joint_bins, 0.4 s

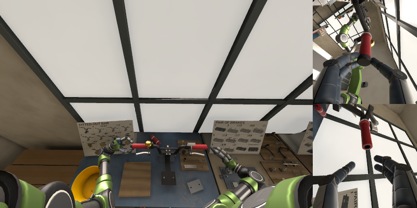R joints 64 0 83 71 -98 -121, 411 -388 997, 59 73 34, -49 -2 87, 43, tips 0 -31 146, 12 29 147, -12 29 146. L joints 26 2 68 123 -99 149, 423 173 1015, -20 -93 30, 86 -3 50, 22, tips 0 20 144, 12 -20 146, -12 -19 146. Torso joints 693. Base. Camera 114 4 1703, 72 0 -69, 1 -100 0

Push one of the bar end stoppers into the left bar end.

128 129 127 128 128 128 88 128 128 128 128 128 128 128 128 128 127 128 129 128 129 128 15 128 127 127 128 127 128 128 128 128 128 128 128 128
